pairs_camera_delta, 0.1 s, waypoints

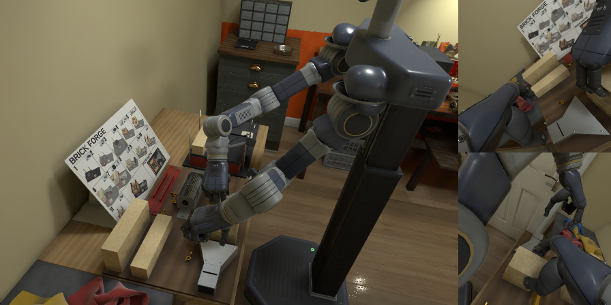R -13 156 929, 13 82 56, -17 58 -80, 43, tips 15 18 124, 24 76 125, 6 76 125, -9 40 59, -21 40 54. L -57 219 774, -8 80 59, 97 19 -13, 65, tips 15 -7 124, 23 -87 125, 6 -87 125, -10 -40 66, -21 -39 60. Base. Camera 832, 8 -80 -59

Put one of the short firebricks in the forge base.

R: position x=+1 y=-13 z=+9 rotation rx=-0.1 ry=+0.0 rz=+0.0 grip=-14 thumb thumb_x=+5 thumb_y=+46 thumb_z=-19 index index_x=-3 index_y=-26 index_z=-7 middle middle_x=-1 middle_y=-25 middle_z=-9 ring ring_x=+0 ring_y=+1 ring_z=-1 little little_x=+0 little_y=+1 little_z=-1 | L: position x=+9 y=-13 z=+18 rotation rx=+0.0 ry=-0.1 rz=+0.1 grip=+1 thumb thumb_x=+0 thumb_y=+0 thumb_z=+0 index index_x=+0 index_y=+0 index_z=+0 middle middle_x=+0 middle_y=+0 middle_z=+0 ring ring_x=+0 ring_y=+0 ring_z=+0 little little_x=+0 little_y=+0 little_z=+0 | base forward=+0 left=-1 turn_left=+0.0
